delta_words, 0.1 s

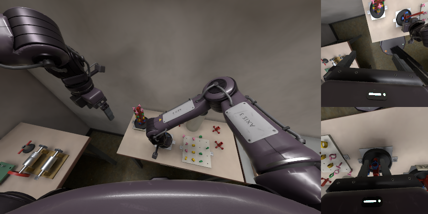R 21 696 255, 16 96 22, -96 10 25, 33. L -245 352 258, 0 100 0, 87 0 -48, 110. Base. Camera 756, 0 78 62, 100 0 0

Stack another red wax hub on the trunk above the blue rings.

R up 2 near 1 tipaway 0 B500500500
